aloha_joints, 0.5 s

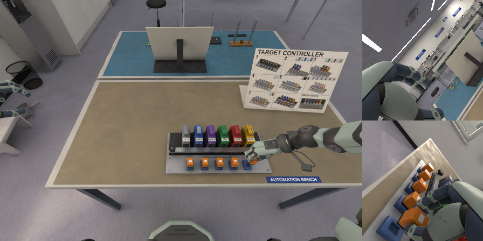R joints 130 43 -12 106 -27 -38 -112, 390 -279 901, 2 15 -99, 6 99 15, 17, tips 12 23 104, 20 52 106, 6 53 105, -9 36 47. L joints 170 29 -66 117 -77 -7 -59, 426 417 1182, 61 -22 -76, -71 27 -65, 34, tips 13 -16 104, 20 -63 105, 5 -63 105, -8 -34 55. Torso joints 767. Base. Head 0 53. Camera 129 -1 1492, 61 0 -80, 0 -100 0
[2.969, 0.514, -1.149, 2.041, -1.344, -0.129, -1.031, 0.42, 0.013, -0.016, 0.104, 0.020, -0.063, 0.105, 0.005, -0.063, 0.105, -0.008, -0.034, 0.055, 2.268, 0.744, -0.206, 1.849, -0.470, -0.664, -1.962, 0.21, 0.012, 0.023, 0.104, 0.020, 0.052, 0.106, 0.006, 0.053, 0.105, -0.009, 0.036, 0.047, 0.767, 0.000, 0.000, 0.000, -0.002, 0.918]

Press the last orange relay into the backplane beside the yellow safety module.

[2.970, 0.514, -1.150, 2.042, -1.345, -0.130, -1.032, 0.43, 0.013, -0.016, 0.104, 0.020, -0.063, 0.105, 0.005, -0.063, 0.105, -0.008, -0.034, 0.055, 2.213, 0.748, -0.185, 1.825, -0.480, -0.651, -1.979, 0.03, 0.014, 0.040, 0.099, 0.018, 0.042, 0.103, 0.005, 0.044, 0.102, -0.009, 0.036, 0.047, 0.767, 0.000, 0.000, 0.000, -0.002, 0.917]
